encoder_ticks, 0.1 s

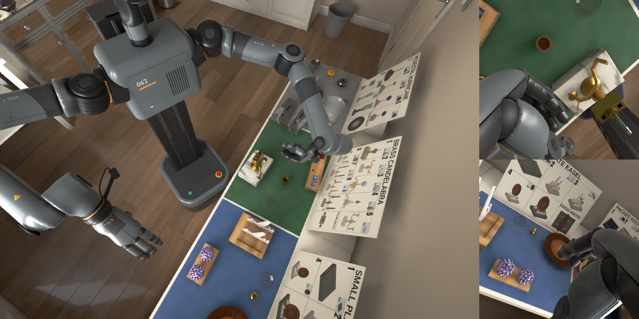R joints 76 111 -77 116 -79 46 -172, 503 -299 323, 0 0 -100, 97 26 0, 96, tips 17 -13 122, 29 106 123, 6 107 125, -18 107 121. L joints 61 60 -63 73 113 -108 46, 493 278 192, -90 -34 -26, -26 -4 96, 16, tips 17 -30 123, 25 -63 124, 6 -63 125, -13 -40 67. Torso joints 672. Base. Camera 756 -137 996, -37 26 -89, 59 81 0
2918,3309,1166,3366,1153,2566,95,96,17,-13,122,29,106,123,6,107,125,-18,107,121,2740,2728,1332,2882,3328,824,2575,16,17,-30,123,25,-63,124,6,-63,125,-13,-40,67,672,0,0,2048

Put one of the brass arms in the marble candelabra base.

2918,3309,1166,3366,1154,2566,94,96,17,-13,122,29,106,124,6,107,125,-18,107,121,2730,2674,1315,2815,3324,833,2647,16,17,-30,123,25,-64,124,6,-62,125,-13,-40,66,672,0,0,2048
